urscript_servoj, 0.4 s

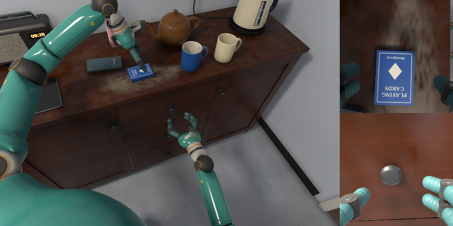R joints 45 24 -24 95 -123 15 -123, 607 2 87, 71 70 -11, 70 -71 0, 61, tips 0 -40 145, 12 38 146, -12 38 146. L joints 103 59 -36 80 -99 98 -95, 654 196 312, 24 -26 -94, -71 -70 1, 87, tips 0 53 146, 12 -51 147, -12 -51 147. Torso joints 306. Camera 111 -139 862, 54 20 -82, 39 -92 4
servoj([0.7918, 0.4245, -0.4174, 1.6557, -2.1404, 0.2651, -2.1421]) # right
rq_move(131) # right
set_thumb([0.000, -0.040, 0.145]) # right
set_index([0.012, 0.038, 0.146]) # right
set_middle([-0.012, 0.038, 0.146]) # right
servoj([1.7899, 1.0281, -0.6213, 1.4031, -1.7227, 1.7036, -1.6522]) # left
rq_move(79) # left
set_thumb([0.000, 0.053, 0.146]) # left
set_index([0.012, -0.051, 0.147]) # left
set_middle([-0.012, -0.051, 0.147]) # left
set_torso([0.306])

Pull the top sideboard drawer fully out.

servoj([0.8771, 0.3532, -0.4360, 1.5400, -2.1648, 0.2524, -2.1481]) # right
rq_move(162) # right
set_thumb([0.000, -0.031, 0.145]) # right
set_index([0.012, 0.030, 0.146]) # right
set_middle([-0.012, 0.030, 0.146]) # right
servoj([1.7313, 1.0418, -0.6219, 1.4384, -1.7303, 1.6606, -1.6531]) # left
rq_move(114) # left
set_thumb([0.000, 0.039, 0.146]) # left
set_index([0.012, -0.042, 0.147]) # left
set_middle([-0.012, -0.042, 0.147]) # left
